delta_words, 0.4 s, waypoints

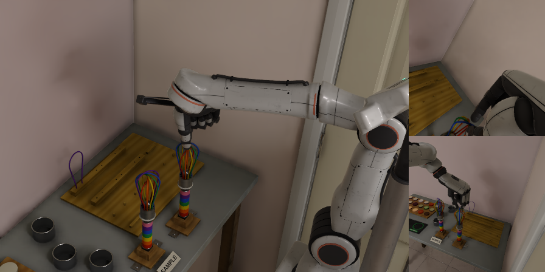R 24 1085 1330, 2 100 4, 14 -4 99, 1, tips 21 50 177, 23 81 178, 9 63 97, -14 57 88, -31 58 79. Base. Camera 1395, 4 63 78, 100 -6 0

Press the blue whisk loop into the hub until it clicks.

R up 4 away 2 tipnear 3 tipleft 1 open 1t500500500i500501500m500500505r500500505l500500503 B500500500
